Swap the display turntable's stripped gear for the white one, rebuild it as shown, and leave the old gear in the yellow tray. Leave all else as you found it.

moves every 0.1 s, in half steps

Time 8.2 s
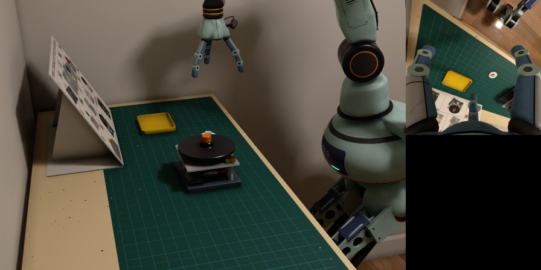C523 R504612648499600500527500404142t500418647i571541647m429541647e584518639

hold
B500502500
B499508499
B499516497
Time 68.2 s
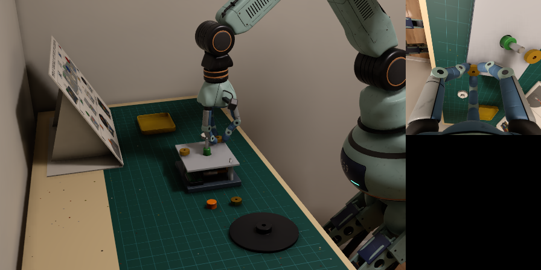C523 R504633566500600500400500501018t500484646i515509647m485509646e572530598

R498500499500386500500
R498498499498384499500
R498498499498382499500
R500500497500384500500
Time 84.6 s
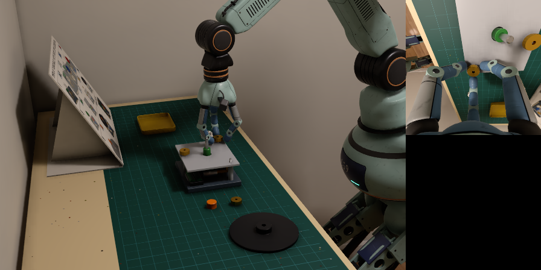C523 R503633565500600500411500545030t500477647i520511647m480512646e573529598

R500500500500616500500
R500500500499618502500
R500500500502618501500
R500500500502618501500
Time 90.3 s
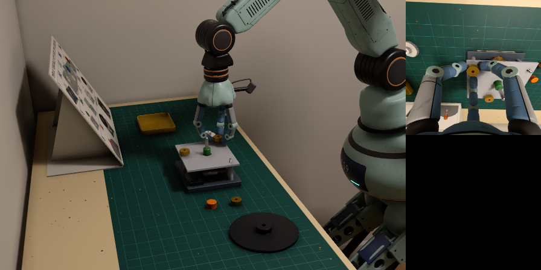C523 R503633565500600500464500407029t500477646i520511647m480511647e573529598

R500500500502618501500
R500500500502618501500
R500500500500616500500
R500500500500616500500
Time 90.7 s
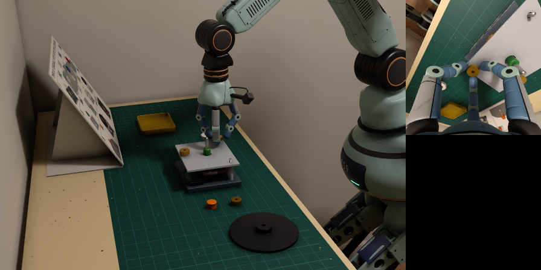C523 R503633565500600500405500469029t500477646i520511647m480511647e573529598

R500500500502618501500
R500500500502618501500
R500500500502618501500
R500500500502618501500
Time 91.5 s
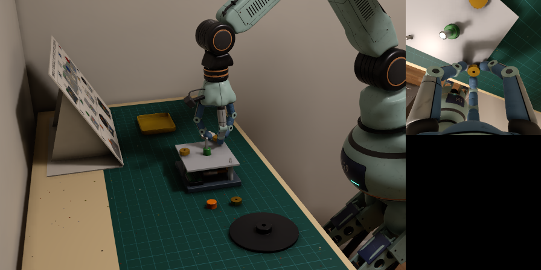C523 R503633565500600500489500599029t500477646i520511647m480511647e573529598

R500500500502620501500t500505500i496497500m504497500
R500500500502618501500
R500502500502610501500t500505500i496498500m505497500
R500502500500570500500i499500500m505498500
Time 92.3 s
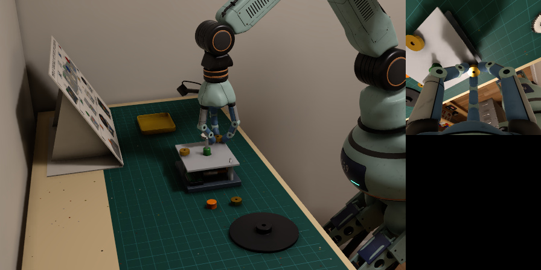C523 R503633565500600500577500564019t500483646i516509646m485509646e572530598

R500498500500452500500
R500498500500412500500i489494495
R500498500498392499500t500509496i489493494m512494494
R500498500498388499500t500510496i487491494m514493493
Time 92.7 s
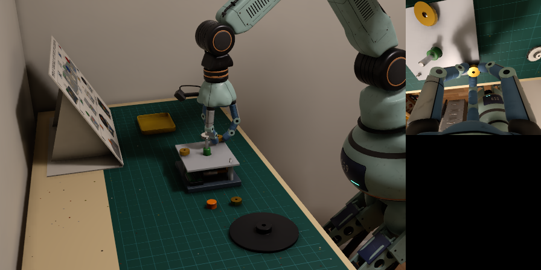C523 R503633565500600500532500595019t500483646i515509646m484508646e572530598

R500500500498388499500t500511495i486490492m515492492
R500498500500388500500t500512495i485490492m516492491
R500498500498386499500
R500500500498388499500t500512494
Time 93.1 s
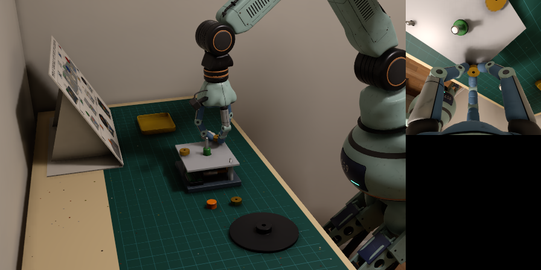C523 R503633565500600500450500586019t500483646i515509646m484508646e572530598

R500500500498390499500
R500498500498388499500
R500498500498386499500
R500498500500386500500
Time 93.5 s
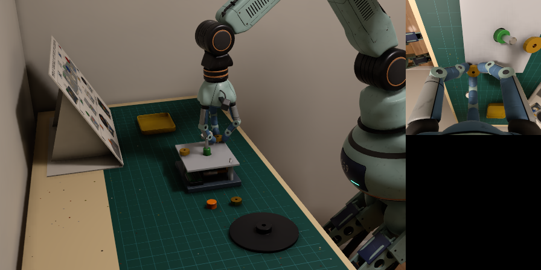C523 R503633566500600500402500520019t500483646i515509646m484508646e573529598

R500500500500390500500
R500500500498390499500
R500498500498386499500i486490492
R500498500500390500500
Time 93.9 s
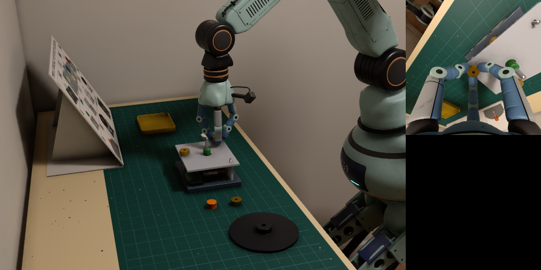C523 R503633566500600500420500440019t500483646i515508646m485508646e573529598

R501500498500388500500
R500500500500390497500
R500500500500388497500
R500500500500388500500
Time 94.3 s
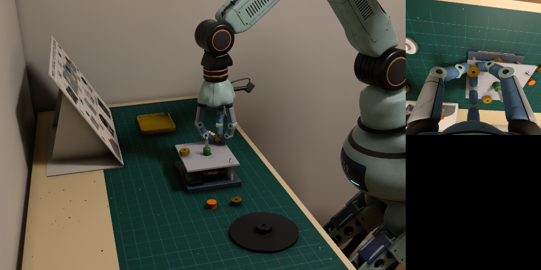C523 R503633566500600500481500402019t500483646i516508646m485509646e572530598

R501500498499388502500
R500500500498396499500
R500498500501434498500
R500496500500478500500
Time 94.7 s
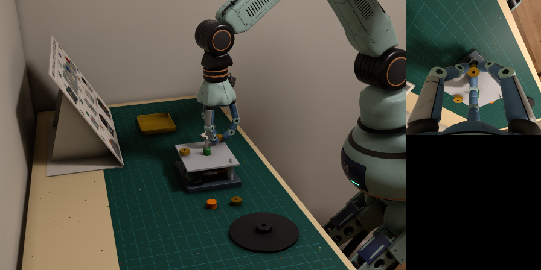C523 R503633566500600500555500417019t500483646i516508646m485509646e573530598

Rm514491491
R500496500
hold
R500498500
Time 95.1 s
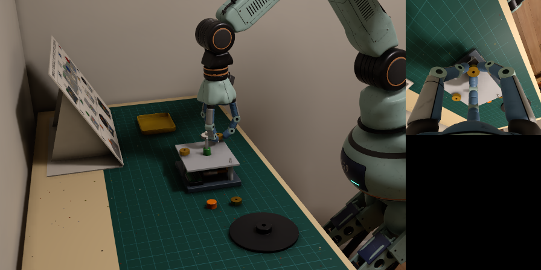C523 R503632565500600500559500419019t500483646i516508646m485508645e573529598

Rm513491492
hold
R500498500
R499486502500502500500
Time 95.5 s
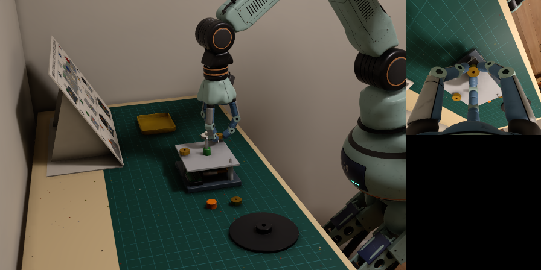C523 R504632566500600500558500419019t500483646i516508646m485508645e573529598

R499474507500506500500
R496478527500512500500
R494494549500520500500
R491522568500530500500
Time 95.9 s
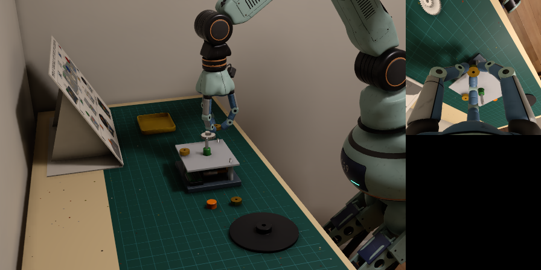C523 R502629573500600500548500413019t500483646i516508646m485508645e575527601

R490544575500536500500
R490558566502536501500
R494566552503534500500
R497558532501526498500
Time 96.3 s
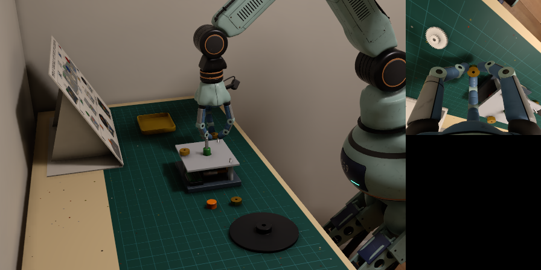C523 R501642586501600500524500403019t500483646i516508646m485508645e571529604

R499546514500518500500
R499530504
R502520501
R500512500
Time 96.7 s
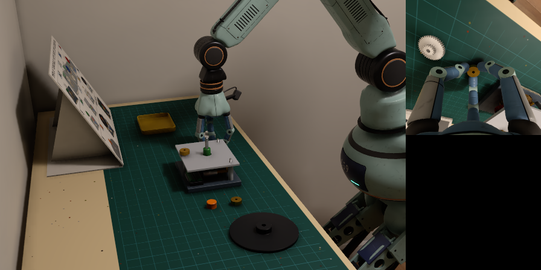C523 R501648588500600500519500402019t500483646i516508646m485508645e567532604

R500506500t500509496i488493494m510493495
R500504500t500503499i496498498m503498499
Rt500499500i501500500m499501500
Rt500497500i503501500m498502500
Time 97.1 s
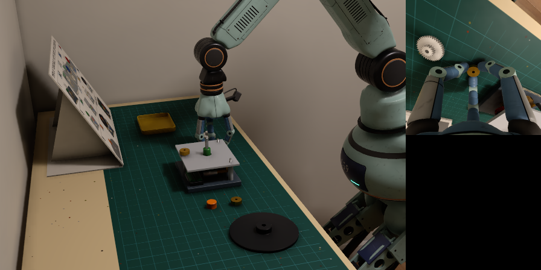C523 R501649587500600500519500402022t500481646i517509647m484509646e567532604

Rt500496500i503502500m497502500
hold
Ri502501500
hold
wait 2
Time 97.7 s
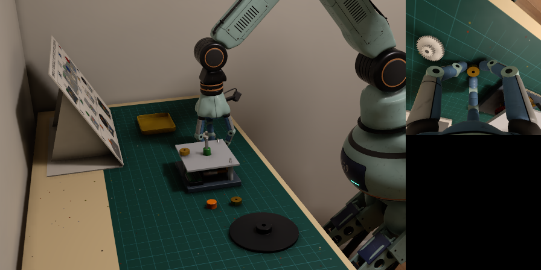C523 R501649587500600500519500402028t500478646i520510646m481510646e567532604

R498478499500512500500
R498456496500528500500t500498500i502501500m498501500
R494448485502556501500i502502500
R489448476502584501500t500498500m498501500
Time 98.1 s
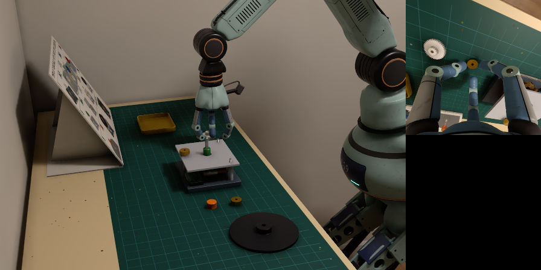C523 R500641586500600500496500400031t500476646i521511646m480511646e570530604

R484454469500598500500m498501500
R484462466500600500500
R484466463500602500500
R484470463500602500500
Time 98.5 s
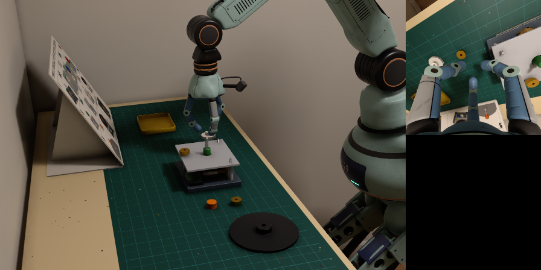C523 R497632579500600500429500430033t500475646i522512646m478512646e570530602

R482474462500602500500
R482476462502600501500
R483478460502602501500
R483480460500602500500
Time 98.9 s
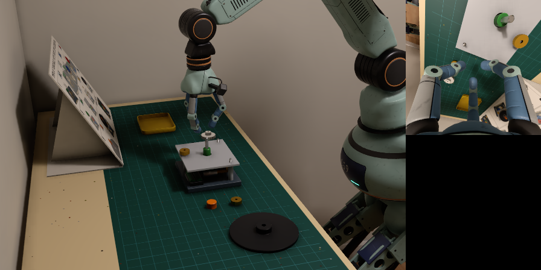C523 R493626570500600501400500499034t500475646i522512646m478512646e568532599

R483480460499602502500
R482480459500604503500
R481482456502602501500
R480484455500600500500
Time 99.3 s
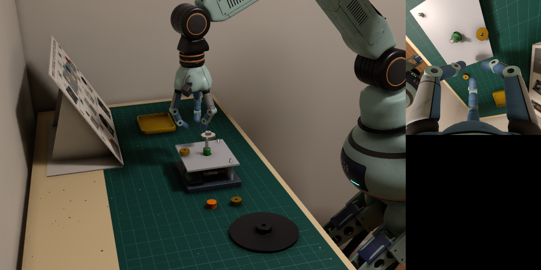C523 R489622561500600501428500569034t500475646i522512646m478512646e565536595

R478486451499602502500
R478488451500600503500
R478496454502590501500
R483506460500572500500
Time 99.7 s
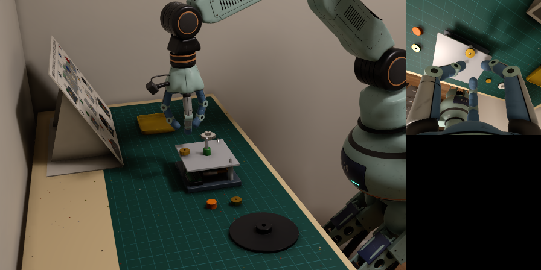C523 R484620551500600501493499600034t500475646i522512646m478512646e560542589

R491508477500540500500
R498502493499514502500
R500500500
hold
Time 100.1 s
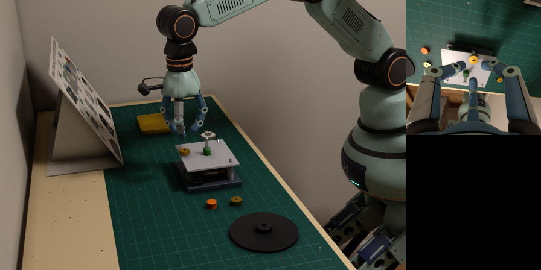C523 R483621548500600500511500599034t500475646i522512646m478512646e559544588

R500504500
R500520500
R502536501
R502544501
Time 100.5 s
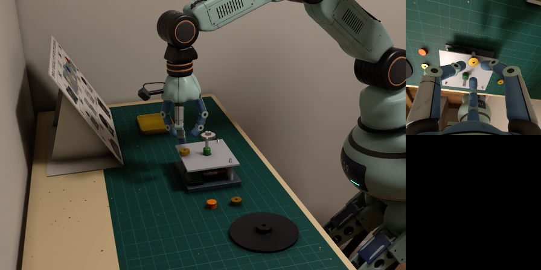C523 R483625548500600500511500599034t500475646i522512646m478512646e558544588

R500544500
R500534500
R500524500t500505500i496498500m504498500
R500514500
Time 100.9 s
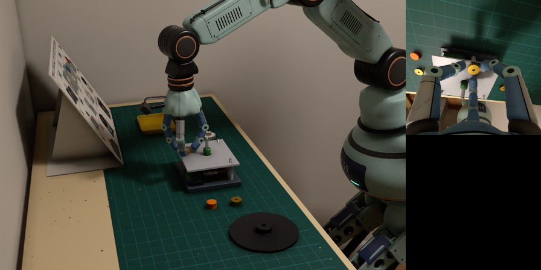C523 R483632548500600500511500599032t500476646i521512646m479512646e557546587

R500510500i496498500
Rt500505500i496498500m504498500
Ri496498500
Rt500505500i496498500m504498500
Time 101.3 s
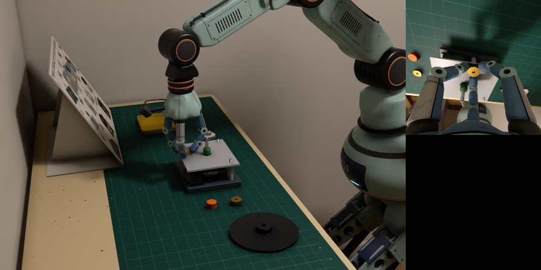C523 R483633548500600500511500599022t500482647i517509647m483510647e557546587

Rt500504498i494497497m505497498
Rt500514493i483490490m517490490
Rt500522487i473484480m527484481
Rt500524485i470483478m529483478
hold
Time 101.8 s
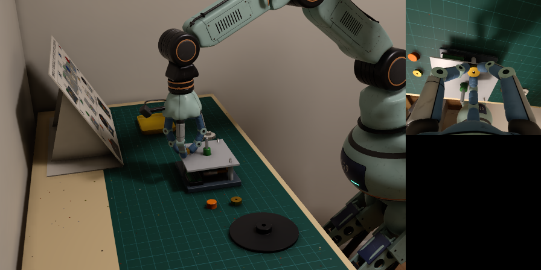C523 R483634548500600500511500599018t500484646i515508646m485509645e557546587

R500498500500498500500t500523486i471484479m528483479
R499498502500488500500
R499498502500478500500
R502498501500466500500
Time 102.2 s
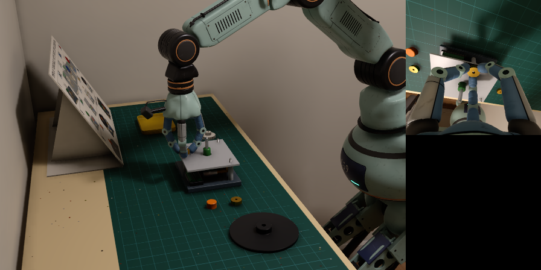C523 R483634548500600500499500600018t500484646i514509646m484508646e557546587

R502498501500458500500
R502498501500450500500
R502498501500446500500
R500498500500446500500i473482479m529486479
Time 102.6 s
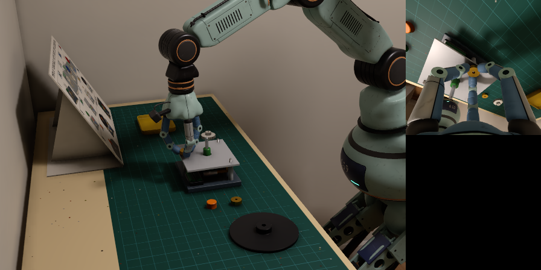C523 R483634548499600500462500592018t500484646i514509646m484508646e557546587

R499498502500444497500
R499498502500444497500
R499500502500448500500
R500498500499468502500
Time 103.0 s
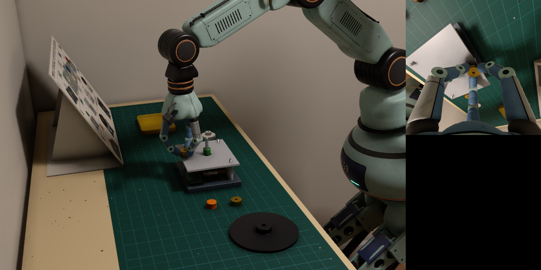C523 R483634548500600500432500573018t500484646i514509645m485508645e556546587

hold
hold
R499498502500454500500
R499498502500408500500
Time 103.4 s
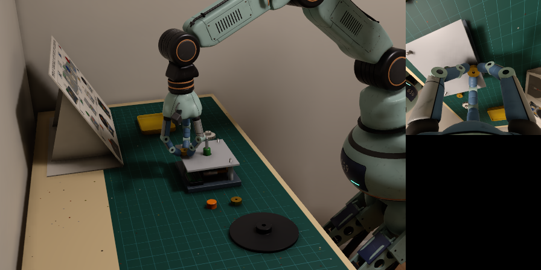C523 R483634548500600500414500551018t500484646i514509645m485508645e557546587

R499498502500392500500
R499498502498390499500
R500498500498388499500
R500500500500388500500
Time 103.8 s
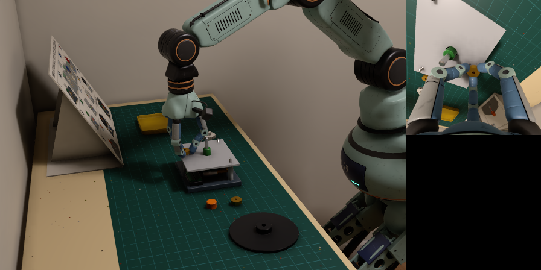C523 R483634548500600500404500471018t500484646i515508646m485508645e557546587

R498498499500388500500
R498498499500388500500
R498498499498392499500
R498498499498390499500
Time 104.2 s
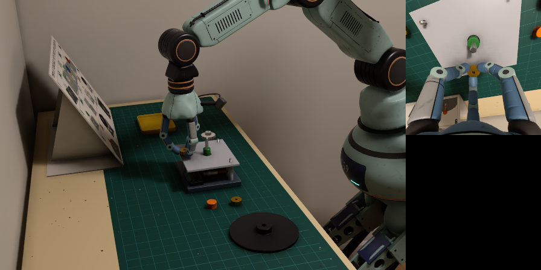C523 R483634548500600500457500410018t500484646i515508646m485508645e557546587

R498498499500390500500
R498498499500390500500
R498498499498388499500
R500498500498388499500
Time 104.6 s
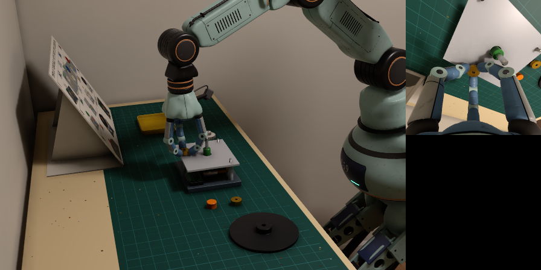C523 R483634548500600500537500407018t500484646i515509646m485508645e556546587

R501498498500388500500
R501500498500388500500i474479478m528486480
R501498498497388500500
R501500498497390500500t500518490i479485485m523489486
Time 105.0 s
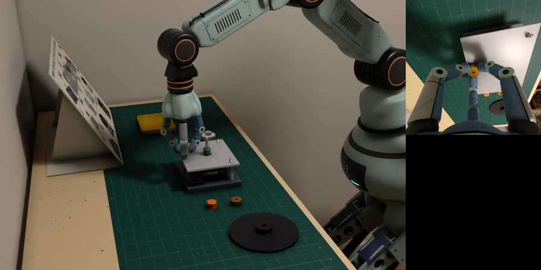C523 R483634548500600500594500466018t500484646i515508646m485508645e556547587

R500500500500390500500t500506497i492495496m508496496
R500498500500398500500t500499500i500501500m499500500
R500500500498436499500t500497500i502502500m497501500
R502500501498478499500t500497500i503502500m497502500
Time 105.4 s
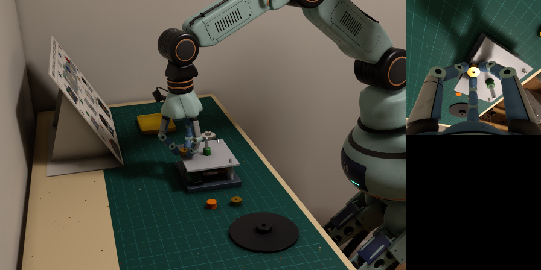C523 R483633548500600500597500524023t500481646i517510646m482509646e556546587

R500500500500496500500
R500500500m499501500
R500498500500510500500t500499500
R500492500500550500500t500498500i501500500m499501500
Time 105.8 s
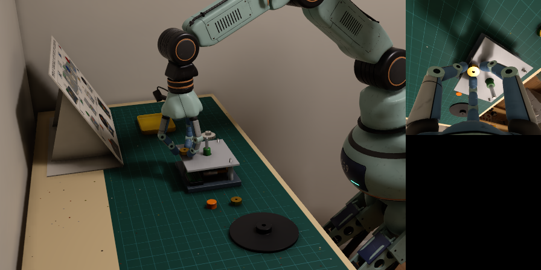C523 R483633548500600500598500518027t500479646i519511646m481510646e556546587

R500486500502594501500m499501501
R500488500502616501500t500498501
R500494500502616501500m499501501
R500500500502616501500
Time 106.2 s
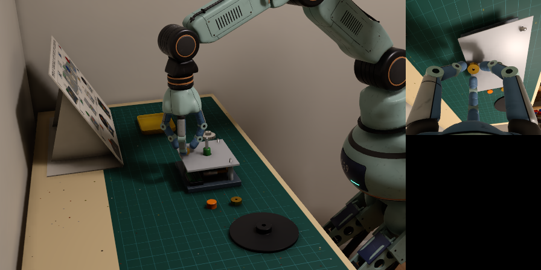C523 R483631548500600500578500437030t500477647i519511646m480511647e557546587

R500500500500618500500
R500500500500616500500
R500500500502620501500
R501500498502620501500i501502501
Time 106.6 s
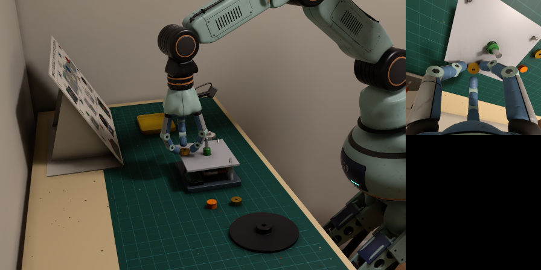C523 R483631548500600500501500400030t500477647i519511646m480511647e557546587

R501500498500618500500
R500500500500620500500i501501500
R499500502502620501500
R500500500502618501500
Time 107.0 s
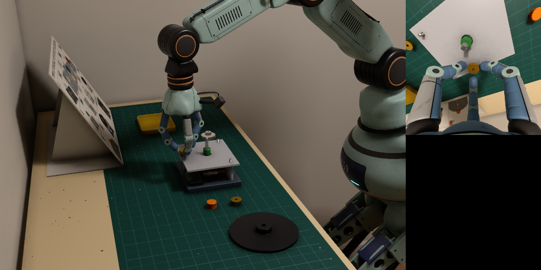C523 R483631548500600500422500437031t500477647i520512646m480511647e557546587

R500500500502618501500
R500500500500618500500
R500500500500618500500
R500500500502620501500
